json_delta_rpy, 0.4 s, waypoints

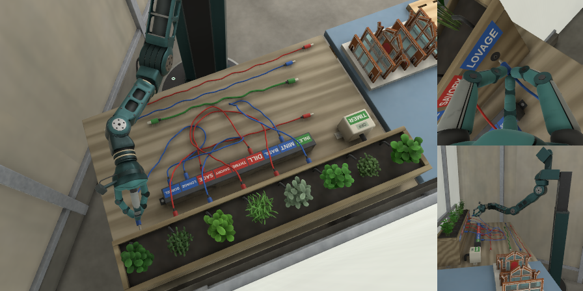R 795 -87 131, 74 9 -67, -56 -47 -68, 6, tips 0 -14 152, 9 5 152, -8 5 152. Base. Camera 938 197 1057, -36 -6 -93, -6 100 -4

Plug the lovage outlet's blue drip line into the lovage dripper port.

{"arm": {"position": {"x": 1.2, "y": 0.8, "z": -0.4}, "rotation": {"roll": 0.0, "pitch": -0.2, "yaw": -0.1}, "grip": 0.00, "thumb": {"thumb_x": 0.0, "thumb_y": -0.1, "thumb_z": 0.1}, "index": {"index_x": -13.3, "index_y": -6.9, "index_z": -8.1}, "middle": {"middle_x": 12.6, "middle_y": -6.8, "middle_z": -7.5}}}
